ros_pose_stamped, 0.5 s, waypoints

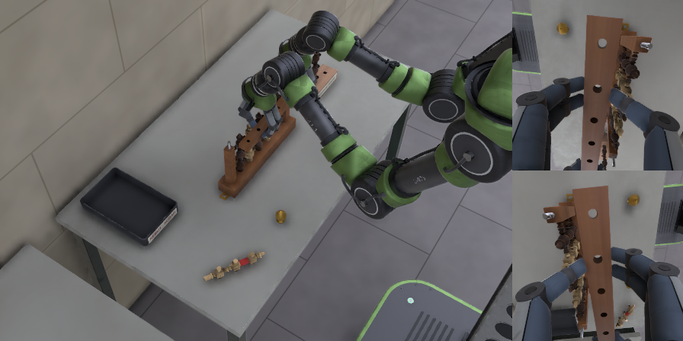R 632 -83 245, -4 0 -100, -100 0 4, 23, tips 0 -20 144, 12 21 146, -12 21 146. L 630 86 246, -4 0 -100, 100 1 -4, 23, tips 0 20 144, 12 -21 146, -12 -21 146. Base. Camera 9 1022 1481, 35 -52 -78, -83 -56 0
right_pose: {position: {x: 0.6317, y: -0.0828, z: 0.2452}, orientation: {x: 0.708, y: -0.706, z: -0.011, w: 0.014}}
right_gripper: {position: 0.0234}
right_thumb: {thumb_x: 0.0000, thumb_y: -0.0196, thumb_z: 0.1437}
right_index: {index_x: 0.0115, index_y: 0.0208, index_z: 0.1461}
right_middle: {middle_x: -0.0115, middle_y: 0.0209, middle_z: 0.1459}
left_pose: {position: {x: 0.6303, y: 0.0855, z: 0.2463}, orientation: {x: -0.704, y: -0.710, z: 0.015, w: 0.013}}
left_gripper: {position: 0.0234}
left_thumb: {thumb_x: 0.0000, thumb_y: 0.0198, thumb_z: 0.1438}
left_index: {index_x: 0.0115, index_y: -0.0207, index_z: 0.1463}
left_middle: {middle_x: -0.0115, middle_y: -0.0208, middle_z: 0.1460}
base: {forward: 0.0000, left: 0.0000, turn_left: 0.000}

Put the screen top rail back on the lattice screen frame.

right_pose: {position: {x: 0.6923, y: -0.0825, z: 0.2279}, orientation: {x: 0.708, y: -0.706, z: -0.013, w: 0.013}}
right_gripper: {position: 0.0089}
right_thumb: {thumb_x: 0.0000, thumb_y: 0.0065, thumb_z: 0.1317}
right_index: {index_x: 0.0115, index_y: -0.0041, index_z: 0.1352}
right_middle: {middle_x: -0.0115, middle_y: -0.0036, middle_z: 0.1358}
left_pose: {position: {x: 0.6908, y: 0.0857, z: 0.2292}, orientation: {x: -0.704, y: -0.710, z: 0.014, w: 0.012}}
left_gripper: {position: 0.0085}
left_thumb: {thumb_x: 0.0000, thumb_y: -0.0063, thumb_z: 0.1318}
left_index: {index_x: 0.0115, index_y: 0.0042, index_z: 0.1358}
left_middle: {middle_x: -0.0115, middle_y: 0.0032, middle_z: 0.1361}
base: {forward: 0.0001, left: -0.0002, turn_left: 0.000}
